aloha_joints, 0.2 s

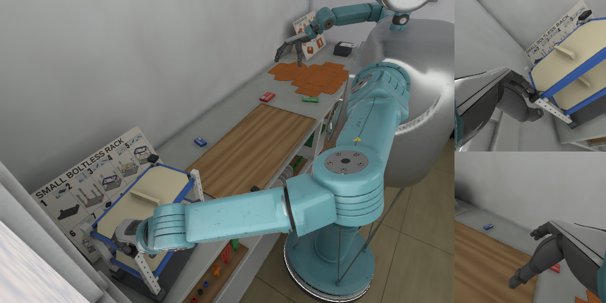R joints 57 91 -54 133 69 -50 67, 412 -301 354, 8 39 -92, 99 -15 2, 96, tips 15 -12 123, 21 106 124, 4 106 125. L joints 38 94 -52 67 125 -34 -36, 422 693 295, 16 2 -99, -98 -12 -16, 40, tips 15 -19 125, 21 -75 125, 3 -75 126. Torso joints 406. Base. Camera 77 848 835, 39 -65 -65, -88 -47 -6
[0.668, 1.641, -0.903, 1.173, 2.188, -0.594, -0.621, 0.42, 0.015, -0.019, 0.125, 0.021, -0.075, 0.125, 0.003, -0.075, 0.126, 0.991, 1.586, -0.938, 2.326, 1.199, -0.875, 1.170, 1.00, 0.015, -0.012, 0.123, 0.021, 0.106, 0.124, 0.004, 0.106, 0.125, 0.406, 0.000, 0.000, 0.000]

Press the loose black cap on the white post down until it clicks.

[0.673, 1.634, -0.887, 1.164, 2.162, -0.614, -0.606, 0.43, 0.016, -0.019, 0.125, 0.021, -0.075, 0.125, 0.004, -0.076, 0.124, 0.991, 1.586, -0.938, 2.326, 1.198, -0.874, 1.170, 1.00, 0.015, -0.012, 0.123, 0.021, 0.106, 0.124, 0.004, 0.106, 0.125, 0.406, 0.000, 0.000, 0.000]
